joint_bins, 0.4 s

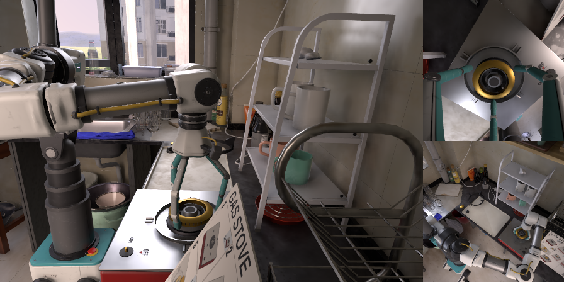R joints 78 76 -65 92 -94 97 10, 507 -451 105, 0 1 -100, -100 -8 0, 113, tips 0 -63 199, 54 31 199, -55 32 199. Torso joints 260. Base. Camera 511 -1002 465, 6 94 -32, 100 -6 3

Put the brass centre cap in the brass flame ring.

136 127 133 137 129 138 138 164 128 128 129 129 128 128 128 128 128 128 128 128 128
